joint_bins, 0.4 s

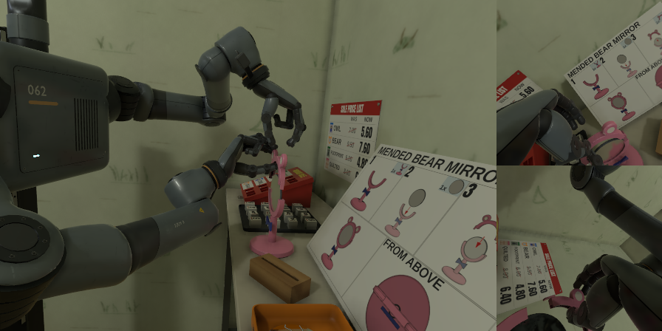R joints 48 26 -72 97 -85 -45 84, 514 186 214, 94 33 0, -22 61 76, 31, tips 17 23 123, 26 70 125, 6 70 125, -14 43 56. L joints 62 65 -41 131 57 -104 84, 538 154 260, 4 -1 -100, -96 -29 -3, 27, tips 17 -26 123, 25 -68 125, 6 -69 124, -13 -40 67. Torso joints 617. Base. Camera 577 -504 309, -16 97 -17, 98 18 7

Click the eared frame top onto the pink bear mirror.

128 128 128 128 128 128 128 44 128 128 128 128 128 128 128 128 128 128 128 128 120 126 120 127 121 131 131 44 128 130 128 128 128 128 128 128 128 128 128 129 128 128 128 128
